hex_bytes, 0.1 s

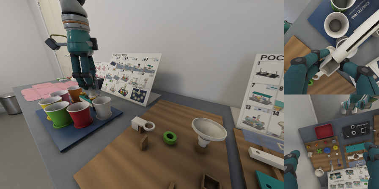R 358 -100 -208, 0 100 0, -70 0 72, 126, tips 0 -75 146, 12 74 147, -12 74 147. L -170 96 300, 1 100 -1, -13 1 99, 5, tips 0 11 145, 12 -12 147, -12 -11 146. Base. Head 46 24. Camera 270, 0 41 91, 100 0 0

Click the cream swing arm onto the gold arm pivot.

8008008008008008000008008008008008008008008008008C49197FD800800800FFF800800800800800800800800800800800800800800
